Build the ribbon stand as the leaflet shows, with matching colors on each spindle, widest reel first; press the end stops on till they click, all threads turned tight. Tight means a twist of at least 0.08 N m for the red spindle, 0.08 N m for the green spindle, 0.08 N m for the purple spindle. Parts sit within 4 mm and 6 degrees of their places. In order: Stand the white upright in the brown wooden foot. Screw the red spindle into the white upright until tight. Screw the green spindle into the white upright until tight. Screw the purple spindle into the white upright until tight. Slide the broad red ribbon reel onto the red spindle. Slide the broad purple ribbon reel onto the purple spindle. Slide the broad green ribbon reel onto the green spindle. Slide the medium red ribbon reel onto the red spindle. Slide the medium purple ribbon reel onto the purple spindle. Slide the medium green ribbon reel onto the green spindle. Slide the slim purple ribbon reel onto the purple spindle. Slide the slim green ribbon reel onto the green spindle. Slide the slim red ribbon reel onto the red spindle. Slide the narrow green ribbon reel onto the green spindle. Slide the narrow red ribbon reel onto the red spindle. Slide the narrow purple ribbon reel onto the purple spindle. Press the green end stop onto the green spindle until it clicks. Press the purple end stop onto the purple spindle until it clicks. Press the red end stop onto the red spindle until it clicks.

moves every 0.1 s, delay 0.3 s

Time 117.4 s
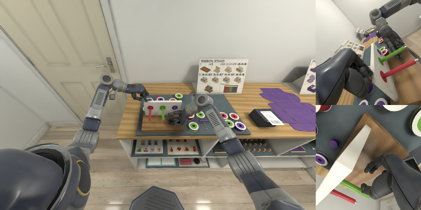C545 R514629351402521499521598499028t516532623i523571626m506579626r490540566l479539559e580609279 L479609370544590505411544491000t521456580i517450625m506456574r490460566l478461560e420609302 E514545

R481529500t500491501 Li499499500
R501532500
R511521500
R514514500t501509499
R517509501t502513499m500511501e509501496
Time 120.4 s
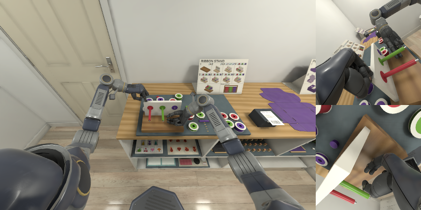C545 R515630351402521498521598500026t516532623i523571626m506573625r490540566l479539559e581609278 L479610370544590505411544491000t521456580i517450625m506456574r490460566l478461560e420609302 E514545

R497494501
R489482501t500499500 Li499499500
R478486500
R467505499 Li500501499
R472522500
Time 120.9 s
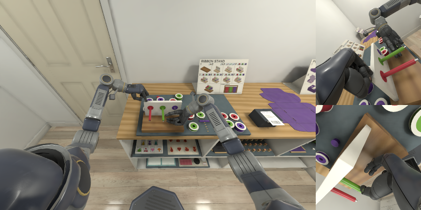C545 R514627351402521498521598500034t515523624i523571626m506572625r490540566l479539559e580609279 L479610370544590505411544491000t521456580i517449625m506456574r490460566l478461560e420609302 E514545

R492533500
R508527500
R513517499e506503495
R516511501t502511499m500509501
R520507501t501514499m500513502
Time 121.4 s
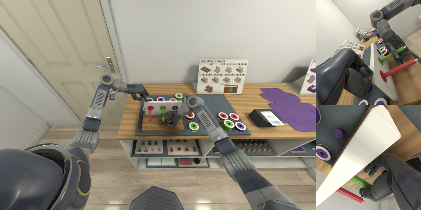C545 R503632352402520498520598501039t514515625i523571626m506566625r490540566l479539559e575610281 L479610370544590505411544491000t521456580i517449625m506456574r490460566l478461560e421609302 E514545

R521503501t501517499m500514502 Li500502499
R521501501t501519499m500513502
R522499502t501523498m500510501
R523497502t501526497m500506500
R515491501t501528496m500498500 Li500502499
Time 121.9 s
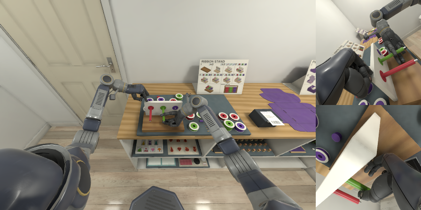C545 R508631351402522498522598501046t515510625i523571626m506571625r490540566l479539559e578610280 L479610370544590505411544491000t521456580i517448626m506456574r490460566l478461560e421609302 E514545

R497480501t501519496m500494500
R480484500t499495501m500494500
R466504499t499488502m500496499
R471522499t499487502
R490534500t500492501e495508495 Li499499500
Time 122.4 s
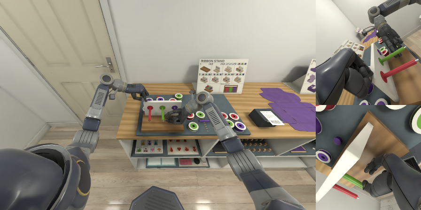C545 R511625351402521498521598500021t516537622i523571626m506574626r490540566l479539559e580608280 L479609370544590505411544491000t521456580i517451625m506456574r490460566l478461560e420608302 E514545

R507527501t500497501
R513517500
R516511501t502511500m500510502
R520507501t502514499m500513502 Li500501499
R521504502t502517499m500514502
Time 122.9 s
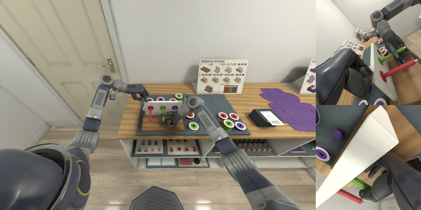C545 R504633352402521498521598501040t514511625i523571626m506561624r490540566l479539559e576610281 L479610371544590506411544491000t521456580i517449625m506456574r490460566l478461560e421609303 E514545

R521501501t502520498m501513501 Li500502499
R523499502t502523498m501511501 Li500502499
R523497502t501525497
R515491502t501527496m500498500 Li500502499
R497480501t501519495m499494499
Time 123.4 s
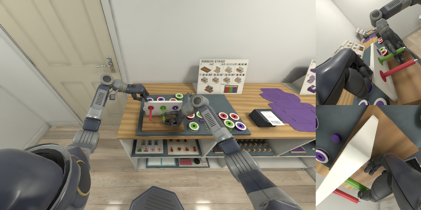C545 R511630351402522498522598500049t515510625i523571626m507577626r490540566l479539559e579609280 L479610370544590505411544491000t521456580i517448626m506456574r490460566l478461560e421609302 E514545

R480484500t499496501m499493500
R466504499t499488503m500496500
R471522499t499487503m500498500
R490534500t500493501e495507494
R507527500t500497500 Li500500499
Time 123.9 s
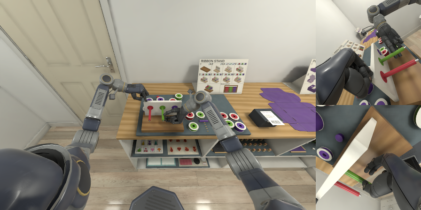C545 R508625351402521499521598500025t515532623i523571626m506572626r490540566l479539559e579608281 L479609370544590505411544491000t521456580i517451625m506456574r490460566l478461560e420608302 E514545

R514517499
R516512501t502511500m500509501
R520507502t501513499m500512501 Li500501499
R523503502t501516499m500514502
R522501501t501519498m500513501
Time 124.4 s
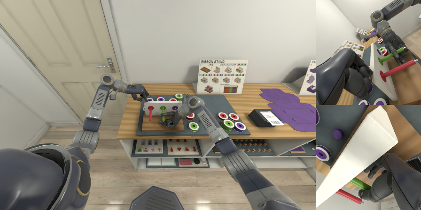C545 R505633352402522498522598501040t515511625i523571626m506562624r490540566l479539559e577610281 L479610370544590505411544491000t521456580i516448626m506456574r490460566l478461560e421609303 E514545

R523499501t501522498m500511501
R524497502t501525497 Li500503499
R522494502499500500500t501527496m500499500
R513490502500500498500t501520496m500494500 Li500502499
R503483501501503494500t499496501i500494500m500491500
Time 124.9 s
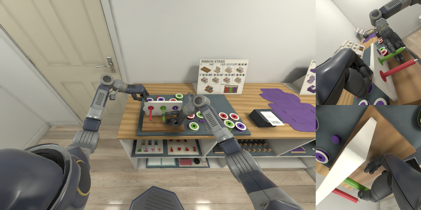C545 R513630351402522498522598500042t515518625i523571626m506578626r490540566l479539559e580609279 L479610370544590505411544491000t521456580i517449625m506456574r490460566l478461560e421609302 E514545

R493481498502508490500t499488503m500492500
R489484496504511487500t499487502m500494499 Li500499500
R489491496505512486500t500499500m500498499
R490497497505512486500t501510499i500496499m500497499r500500499l500501499
R491500497506511486500t500501500i500499500m500499500r500500501l500501500e499496505
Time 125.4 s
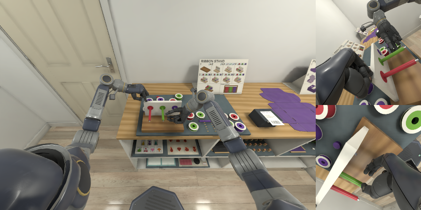C545 R514623351406533507533594500026t515527624i523566626m506569626r490540566l479539559e581607280 L479610370544590505411544491000t521456580i517450625m506456574r490460566l478461560e420609302 E514545

R492501497507511486500t500506499i500496499m500495499r500500499l500500499
R493501497507511487500t499498500i500502500m500499500r500500501l500500501
R493501496507510487500t500504500i500499500m500499500r500501500l500499500
R494501496508509486500t500498501i500503501m500501501r500500501l500500501
R495501497509509486500
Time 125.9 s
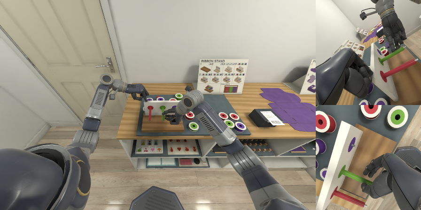C545 R510623350422554532557582501018t515531624i523562625m506564624r490540565l479539559e581605282 L479610370544590505411544491000t521456580i517450625m506456574r490460566l478461560e420609302 E514545

R495502497510509486500 Li500500499
R496502497510509486500
R496501497510508487500e484500506
R497501498508506490500e484504502
Li500500499
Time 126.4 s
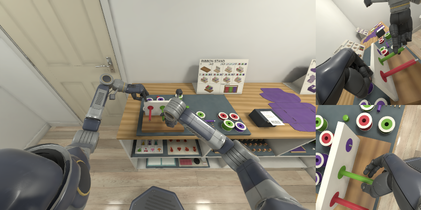C545 R508624349446564554577564501021t515529624i523565626m506565625r490540566l478539560e575604286 L479610370544590505411544491000t521456580i517449625m506456574r490460566l478461560e420609302 E514545

hold
hold
hold
R501500500500500499500t500505500i500493500m500495500e498503498
Re496505497
R501500501t500505500i500493499m500495500
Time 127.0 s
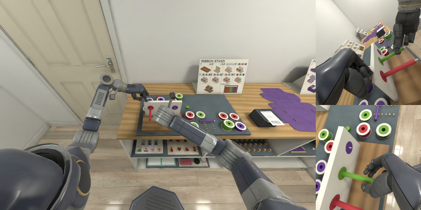C545 R507624349457564563584555501021t515529624i523565626m506565625r490540566l478539560e570604287 L479610370544590505411544491000t521456580i517449625m506456574r490460566l478461560e420609302 E514545

Rt500499500i500493499m500495500e497505497
R501500502t500499500i500498500m500495500
R500500502m500495500
R500500502m500494500
R500500502500500501500t501513496i499492497m500495497r500500499l501500499
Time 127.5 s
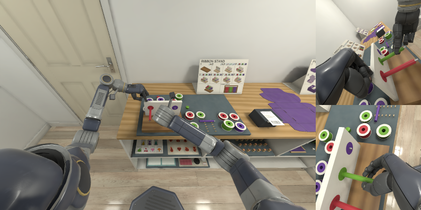C545 R508624349458565563584554501011t515531625i524557626m506558626r490540566l478539560e568606286 L479610370544590505411544491000t521456580i517449625m506456574r490460566l478461560e420609302 E514545

R500500502500500506500t503525491i498486495m499490494r500500497l501500497e500510491
R501501501500500512500t504530487i497484493m499487491
R502502500500500518500t504530487i496484493m499486492r500500497l501500497e506521478
R503502500500500522500t505531486i495484493m499486492r500500497e504526472
R503503500500500523500r500500497l500500498e500527468
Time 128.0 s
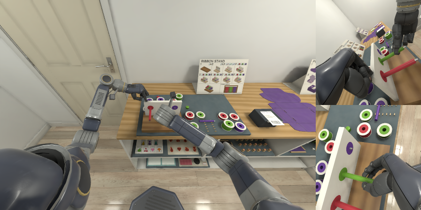C545 R507624350455563563582557501007t514533624i524556626m506555625r490540565l479539558e568608285 L479610370544590506411544491000t521456580i517449625m506456574r490460566l478461560e420609302 E514545

R502503500500500524500r500500497l500500498
R502503500500500525500
R502503500500499525500t506533485r500501497l500501498
R502502500501499524500
R501502500501500523500
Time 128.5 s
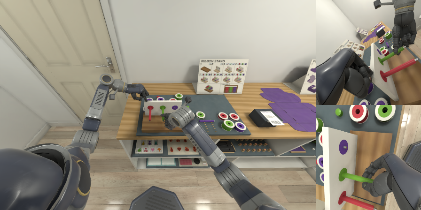C545 R508624350435541563553585500007t513533624i523554625m509554625r490540560l479539555e569621269 L479610370544590505411544491000t521456580i517449625m506456574r490460566l478461560e420609302 E514545

R501502500500500521500t508533485i498486494r499501499l500501499
R502501500500500518500
R502500500500500511500 Li500501499
Rt509533485m496486492r500501499l500501499
hold
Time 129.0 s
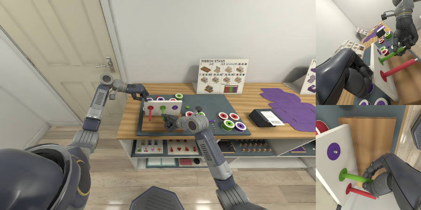C545 R508625350423510563512599500007t512532624i523554625m509554624r490541557l479541552e568629254 L479610370544590505411544491000t521456580i517449625m506456574r490460566l478461560e420609302 E514545

hold
R501498500501500496500t505518494i499493497m497492496
R501497500501500492500t499500500i500499500m500499500l500499500
R500496499500499487500t500498500i500501500m501501500
R499496499500499482500t500497500i500502500m501502500e508490522
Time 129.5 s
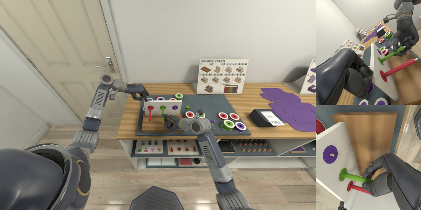C545 R508625350423503563503600499007t513533624i523554625m509555624r490542556l478542551e567630251 L479610370544590506411544491000t521456580i517449625m506456574r490460566l478461560e420609302 E514545

R498496499500500478500t500496499i500503499m500502499
R498496499500500475500t500494500i500507500m500507499r500499502l501500501
R498497499500500473500t501498500i500507499m498507499r500497503l501499503 Li500501499
R499498499500500473500t502500500i499506500m496506500r500499506
R498498499500500475500t502502500i499502500m497501501r500500504l500499505
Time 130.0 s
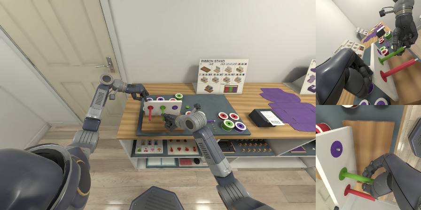C545 R508624349426523563530595500015t513529624i524558625m510559625r490542556l478541551e569626261 L479610370544590506411544491000t521456580i517449625m506456574r490460566l478461560e420609302 E514545

R498498499500500476500r500500503e493480528
R498498499500500480500r500500502l500499504
R499498500500500485500t500501500r500500502
R499500500500500492500r500500502
R500500500r500500502l501500501
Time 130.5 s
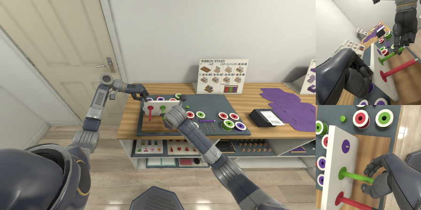C545 R507623349448557563575567502023t515528624i523565625m507566625r490540563l478540557e566614279 L479610370544590505411544491000t521456580i517449625m506456574r490460566l478461560e420609302 E514545

Rr500500502
hold
Rt500504500i500497500m500495500
R500501501i500496500
Rt500504500i500496500m500494500
R500501501t500504500i500496500m500494500
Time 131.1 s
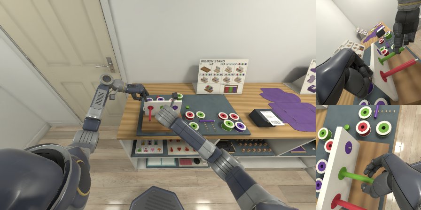C545 R507623349454562564581559502022t515529624i523565625m507565625r490540566l479539559e565613281 L479610370544590505411544491000t521456580i517449625m506456574r490460566l478461560e420609302 E514545

R501500502t500504500i500496500m500494500
Rt500499500i500496500m499499499
R500500502t500501500i501500500m499497499
R500500502t502514495i499495498m499492496r500500499l500500499
R500500502t503526490i498490496m499487494r500500497l500500497
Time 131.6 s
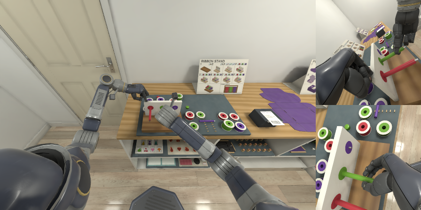C545 R507623349454562563581559502010t515533625i523559625m507558626r490540566l479539559e565613281 L479610370544590506411544491000t521456580i517449625m506456574r490460566l478461560e420609302 E514545

R501501501500500506500t504532485i497485494m499484491
R502501501500500514500r500500497l501501497
R503502501499500521500t505530486m500484492r500500497l501501497e511515480
R503503500499500525500r500500497
R503504500500500528500r500500497l500500498
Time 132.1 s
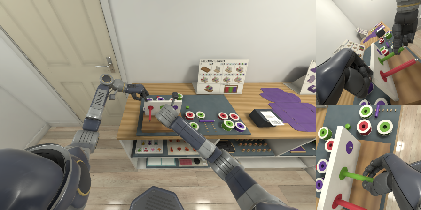C545 R507623350450559563577564501006t514536624i523558625m505556625r490540563l479539557e566615278 L479610370544590506411544491000t521456580i517449625m506456574r490460566l478461560e420609302 E514545

R503503501500500529500
R502503501500500529500t506532485i498489495m495485492r500501497l500500498e502518466
R501503500501500528500
R501503500501500526500t509533484i498491496l500501498
R501502500500499522500t510533484m502488493r499501499
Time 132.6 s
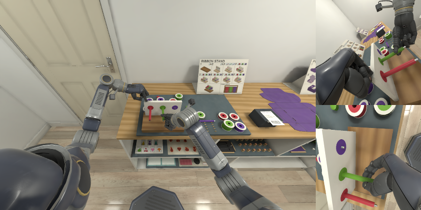C545 R508624350430533563542591500007t512534624i523555624m510556625r490540559l479540554e569624265 L479610370544590506411544491000t521456580i517449625m506456574r490460566l478461560e420609302 E514545

R501501499500499514500
hold
Rt510531485i497489496m500485491r500502499l500501500
R501500501
R501500501500499499500t507523491i497492498m501488494r500501500
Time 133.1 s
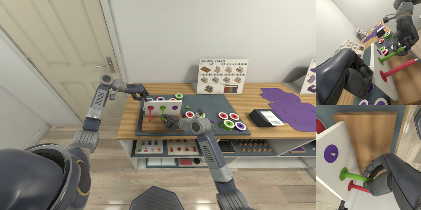C545 R508624350423501564501600500005t512536624i524555623m505556625r490541557l478541551e567630251 L479610370544590506411544491000t521456580i517449625m506456574r490460566l478461560e420609302 E514545

R500500500500499496500t503508498i499497499m503496498r500499500
R500499499500499492500t500499500i501501500m502501500l500499500
R500498499500500486500t500498500i501502500m501502500r500499500
R499498499500500482500t500497499i501503500m500503499
R498498499500499478500t500497499i500504500m500503499e506488526
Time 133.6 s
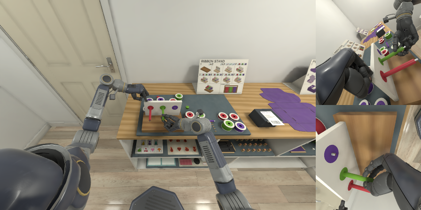C545 R508624350423503563503600500006t512535624i524556624m504556626r490542556l478542551e567630252 L479610370544590506411544491000t521456580i517449625m506456574r490460566l478461560e420609302 E514545

R498497499500499474500t502495500i500508501m501507499r500499504l501499504
R498497499500500473500t502497501i499506501m501505500r500499503l501499503
R498497499500500473500t502498501i499502501m501503500r500499507l501499506
R498497499500500474500i499500501e495479531
R498497499500500476500t501500500r500500504l500500504
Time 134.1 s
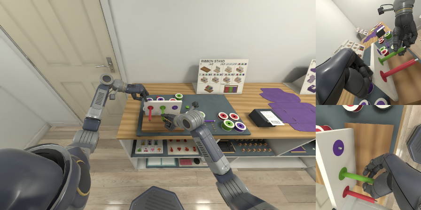C545 R508624349428530563539592501017t512530623i525562624m505562625r490541557l478540552e569624264 L479610370544590506411544491000t521456580i517449625m506456574r490460566l478461560e420609302 E514545

R498498500500500480500r500500502l500500502
R498499499500500485500r500500502
R499500499500500492500
R500500500
hold
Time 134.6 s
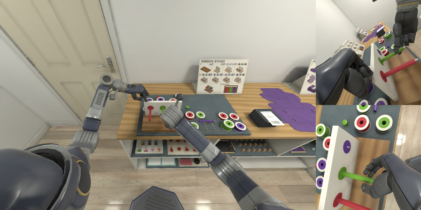C545 R507624349450559563577564501021t514529624i524565625m506565625r490540565l478539559e566614279 L479610370544590505411544491000t521456580i517449625m506456574r490460566l478461560e420609302 E514545

R500500500500500500500
Rt500504500i500496500m500496500
R500500501i500495500m500495500
Rt500504500i500495500m500495500
R500501502t500504500i500495500m500495500
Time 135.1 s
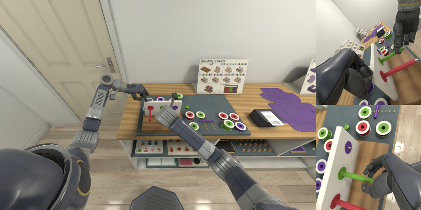C545 R507623348454562563581558501021t515529624i524564625m506565625r490540566l479539559e564613281 L479610370544590505411544491000t521456580i517449625m506456574r490460566l478461560e420609302 E514545

Rt500504500i500495500m500495500 Li500500499
R500500502t500499500i500500499m500495500
R500500502t501506498i499496498m500497498
R500500502t502518494i498490497m500493496r500501498l500500498
R500500502500500501500t504528488i497486495m499488493r500500497l501500497
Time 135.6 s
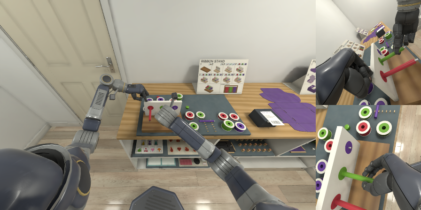C545 R507624349454562563581558501010t514533625i524558626m506557626r490540566l479539559e564613281 L479610370544590506411544491000t521456580i517449625m506456574r490460566l478461560e420609302 E514545

R501501502500500507500t503522492i498488496m499491495r500500497
R502502501500500514500t504524490i497487494m500489494r500500497l501501498e509510488
R503502501500500520500t505527488i497485494m500488494r500500497l501500498 Li500501499
R503503501500500526500t505530486i497485494m500487493r500500497l500500498
R503504501500500529500m499487493r500500497l500500498
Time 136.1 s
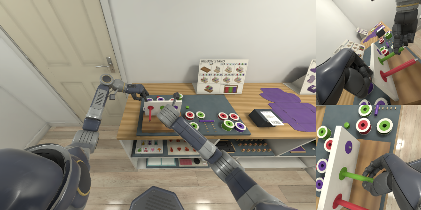C545 R507624350450559563577564501007t514535624i524557625m505556625r490540563l479539556e565614280 L479610370544590506411544491000t521456580i517449625m506456574r490460566l478461560e420609302 E514545

R502504500500500529500t507531485l500500498
R501503500500499528500t508532485i497488495r500501497l500501498e503517467
R500503500500499528500
R500503500500500526500
R499503500500500522500t511533485i498489496r499501499l500501499
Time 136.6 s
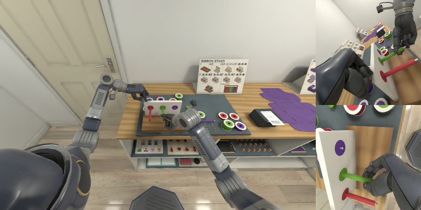C545 R508624350428528563537593500006t511534624i523554624m507556624r490540559l479540553e569624265 L479610370544590506411544491000t521456580i517449625m506456574r490460566l478461560e420609302 E514545

R499502500500499513500
hold
R498500501500499501500t508531485m498484492r500501499
hold
Li500499500
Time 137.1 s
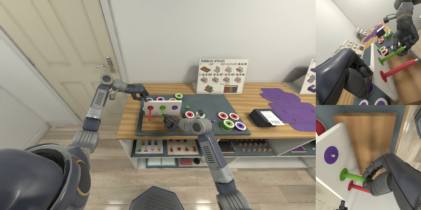C545 R508624350423501563501600500006t513536624i523554624m507558625r490542557l478542551e567630251 L479610370544590506411544491000t521456580i517450625m506456574r490460566l478461560e420609302 E514545

R496501500500500499500t504521491i499493497m501487494
R495500500500500495500t498503499i500498499m501495498 Li500499500
R495500499499499491500t496495502i500501500m501500500
R495499499499499486500t496493501i500503500m500502499
R495499499499499481500t496492501i500504500m500503499
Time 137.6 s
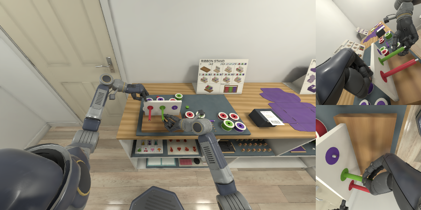C545 R508624350423500564501600501000t519542622i523553624m504559626r490542556l478542551e567630251 L479610371544590506411544491000t521456580i517450625m506456574r490460566l478461560e420609302 E514545

R495499499499499476500t496493500i500505500m500503499 Li500498500
R496498499500500473500t497493501i500508501m501504500r500499504l500499501e505483533
R498497499500500472500t498494501i500508501l501498505
R499497500500500472500t500497501i501506501m502501500r500499507l500499504
R498497500500500473500i501502500r500499505l500499503
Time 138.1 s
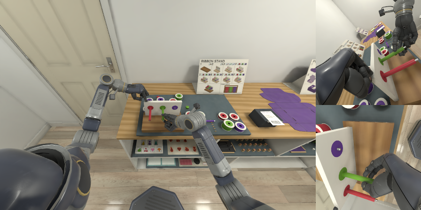C545 R507624349427526563533594501014t515532623i523559624m504563625r490542556l478542551e569627259 L479610370544590506411544491000t521456580i517449625m506456574r490460566l478461560e420609302 E514545

R498497499500501476500t501501500m501500500r500499505l500500502
R499498499500501480500i500499500r500500502
R499498500500500484500r500500502l500500502e494486518 Li500500499
R499499500500500491500
Rl500500502
